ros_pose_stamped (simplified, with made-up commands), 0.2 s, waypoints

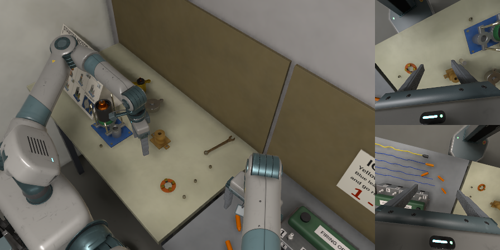R 424 -429 317, 0 0 -100, 0 100 0, 128. L 472 111 134, 0 1 -100, 33 94 1, 90. Base. Camera 11 -585 1202, 47 45 -76, 69 -72 1
right_pose: {position: {x: 0.4235, y: -0.4292, z: 0.3167}, orientation: {x: 0.000, y: -1.000, z: 0.000, w: 0.001}}
right_gripper: {position: 0.1280}
left_pose: {position: {x: 0.4717, y: 0.1106, z: 0.1345}, orientation: {x: 0.169, y: 0.986, z: 0.005, w: 0.000}}
left_gripper: {position: 0.0895}
base: {forward: 0.0000, left: 0.0000, turn_left: 0.000}

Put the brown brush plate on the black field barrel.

right_pose: {position: {x: 0.4236, y: -0.4291, z: 0.3166}, orientation: {x: 0.000, y: -1.000, z: 0.000, w: 0.000}}
left_pose: {position: {x: 0.4704, y: 0.0399, z: 0.1045}, orientation: {x: 0.160, y: 0.987, z: 0.002, w: 0.000}}
base: {forward: -0.0001, left: 0.0006, turn_left: 0.000}
